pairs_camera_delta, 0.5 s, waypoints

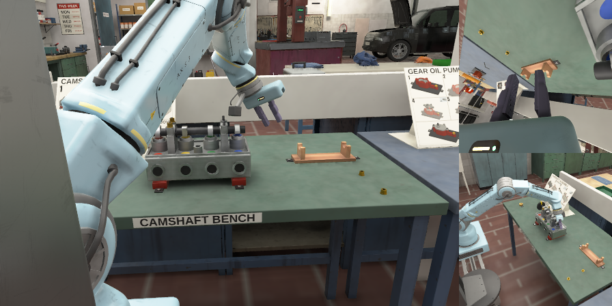R 101 -85 891, 49 80 34, -80 26 55, 26. Base. Camera 395, -2 -94 -34

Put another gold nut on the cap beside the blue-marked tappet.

position x=+93 y=+39 z=+13 rotation rx=-24.2 ry=-30.5 rz=-23.7 | base forward=+0 left=+0 turn_left=+0.0
